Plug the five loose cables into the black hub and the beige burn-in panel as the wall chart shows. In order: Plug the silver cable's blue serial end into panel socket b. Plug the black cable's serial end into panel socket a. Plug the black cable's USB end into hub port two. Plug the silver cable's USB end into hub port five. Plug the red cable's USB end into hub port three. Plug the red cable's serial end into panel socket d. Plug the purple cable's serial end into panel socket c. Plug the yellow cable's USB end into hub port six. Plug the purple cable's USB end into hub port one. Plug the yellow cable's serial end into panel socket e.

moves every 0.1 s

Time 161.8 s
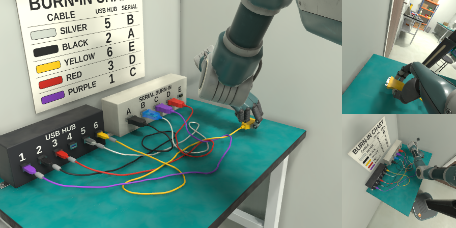C523 R559613491522595521570500429025t515527624i524568626m506567625r490541557l479540552e528557417

R483478518500474500500r499501499l500501499
R481480521500471500500
R481482522500470499500
R480488523501470499500r500501499
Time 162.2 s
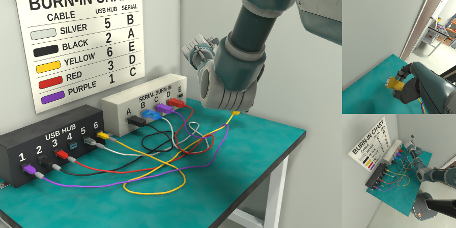C523 R550605501512595528593498464025t515527624i524568626m506567625r490542557l478541551e529559413

R479494523501471500500
R478499524500471500500t502516496i499491498r500501499
R478499525500470500500t502518495i499490497m500493497
R478500525500470501500t502520494i498489497m500492497
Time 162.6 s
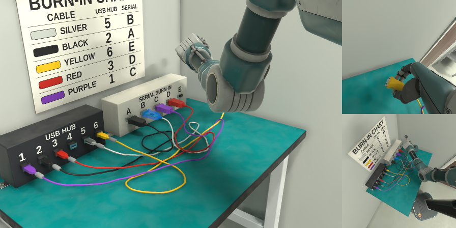C523 R541605510501595530600498501025t515527624i524568626m506567625r490543556l478541551e532560413

R478500525500471501500t502521494m500491497
R478499526501471500500
R478499526501471500500i499489497
R479501526500470501500
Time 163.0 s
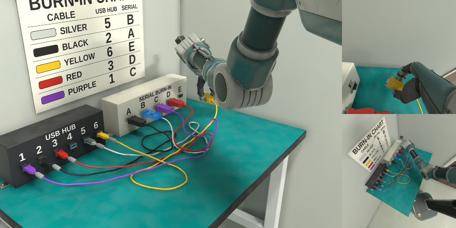C523 R530606523487596526588499548025t515527624i524568625m506566625r490543556l478541551e537559416

R480504525500471501500
R481510524501474501500
R483515521501478501500
R488512515501487500500
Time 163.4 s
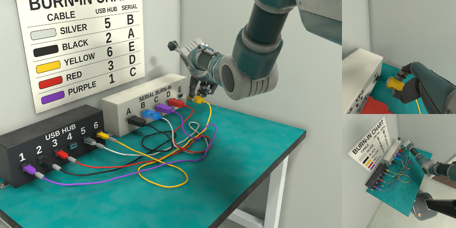C523 R522610531479596520568499574025t515527624i524568625m506566625r490543556l478541551e541556423

R492505508500494500500
R496500503t501518495i499490497m500493497
Rt501514496i499492498m500495498
hold
hold
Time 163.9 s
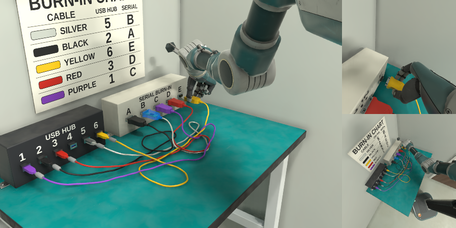C523 R520612534478596519564499577025t515527624i524568625m507566625r490543556l478541551e540554426

hold
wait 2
R496498501
R492497502499499500500
R492497502
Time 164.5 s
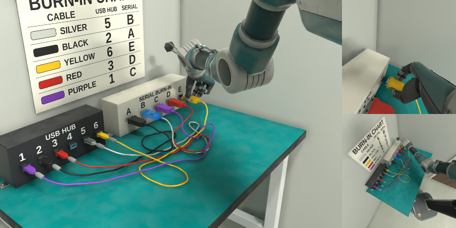C523 R519611535478596519563500577025t515527624i524568625m507566625r490543556l478541551e539553427

R495498501
R497499501
R498499501
R496498502
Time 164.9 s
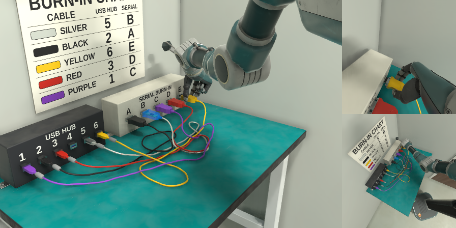C523 R517611535478596518563500577025t515527624i524568625m507567625r490543556l478541551e538552428

R494498503501501500500t502517496i499491498m499493498
R492499504501502500500t503519495i499490497m499492497
R491499504500503500500t504521494i499489497m500491497
R490498505500503501500t506521494
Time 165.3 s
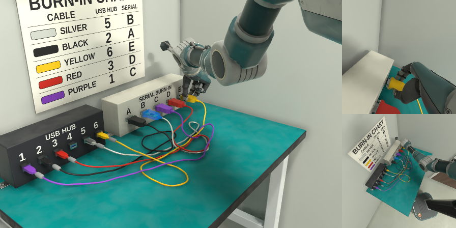C523 R516611536479596518566500575025t511527624i523567625m506567625r490543556l478541551e536550430

R489498505501502501500
R489499504501501501500t509520494m500490496
hold
Rt507521494
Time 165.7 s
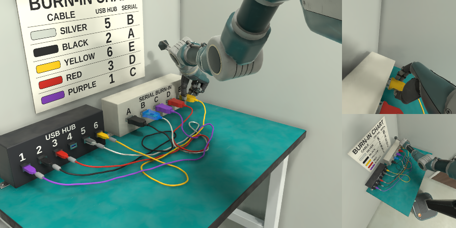C523 R515611537480596519568500574025t510527624i523567625m506567625r490543556l478541551e534548432

hold
R493499502t505516496i499492498m500493498
R496499500t502505499i500497499m500497499
R499499497t501499500i501500500m501500500
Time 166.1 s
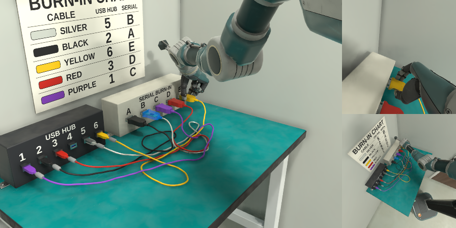C523 R515611537479596519568500574026t509527624i523568625m506568625r490543556l478541551e534549431

R500499496t501498500i500501500m500501500
R500499496t501498500i500501500m500501500
R500499496t501497500i500501500m500501500
R500498496t501494501i500503500m500504500r500499501l500499501
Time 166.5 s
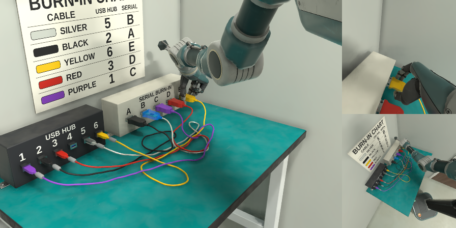C523 R514611537479596519567500574032t510524624i523572626m506571625r490543556l478541551e535550430

R501496496t503495501i500503500m500504500r500497503l500499504
R503493496t504497501i500503500r500498506l500499503
R506487495t503499500i500501500m500500499l501499506
R510481492t502500500i500499500m500499500r500500503
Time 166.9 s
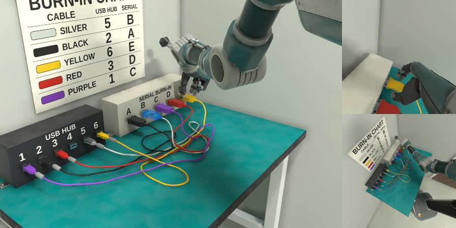C523 R516608535479596519567500574039t514520625i523575626m506574625r490540561l478540556e536552428

R517476485501498501500r500500502l501499504e520511486
R525475478502496502500r500500502
R533476473502495503500r500500502
R536476471502494504500r500500502
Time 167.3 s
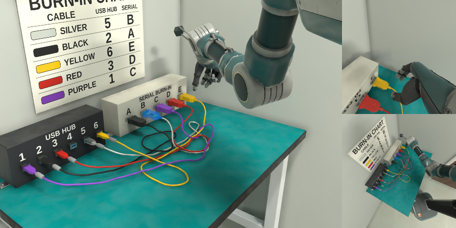C523 R527597526475595521563500578038t514520625i523573626m506574625r490540564l479539559e547558418

R537476470503494504500r500500502
R536477470503494504500
R536477470503494503500
R535478471503494503500e537500474
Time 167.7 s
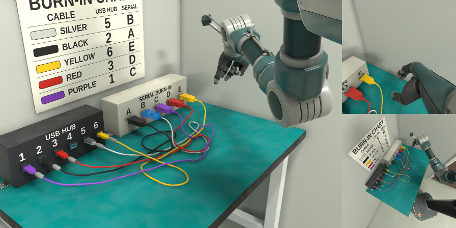C523 R541588515469592522557500582038t514520625i523573626m506574625r490540566l479539560e562563405

R529482476502495503500e532498479
R521486482501496503500e522498486
R510493490
hold
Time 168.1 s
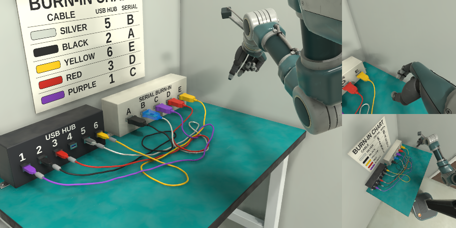C523 R550582507464591522552500585038t514520625i523573626m506574625r490540566l479539560e572562397

R499500499
hold
hold
hold
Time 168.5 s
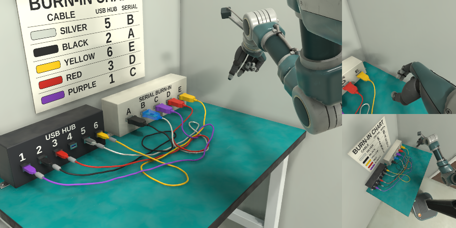C523 R550582508464591522552500585038t514520625i523573626m506574625r490540566l479539560e572562397

hold
R499500499
hold
hold
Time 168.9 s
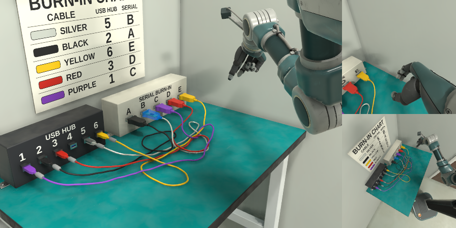C523 R550582508464591522552500585038t514520625i523573626m506574625r490540566l479539560e572562397

hold
hold
hold
hold
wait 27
done
